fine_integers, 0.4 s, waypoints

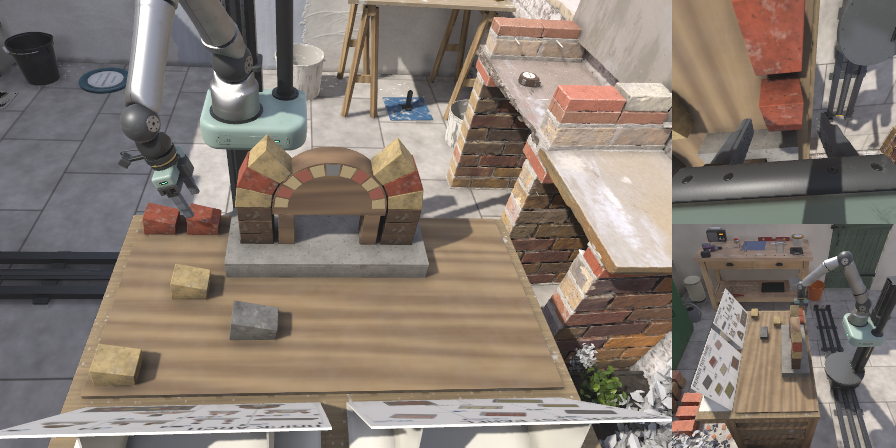R 502 -63 99, 0 31 -95, -100 1 1, 72. Base. Camera 1344 181 858, -71 9 -70, 6 100 7
50249,-6314,9868,-20474,20650,3275,7185,0,0,0

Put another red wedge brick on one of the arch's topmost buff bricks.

50418,-4243,3636,-20461,20512,3214,7185,5,9,0
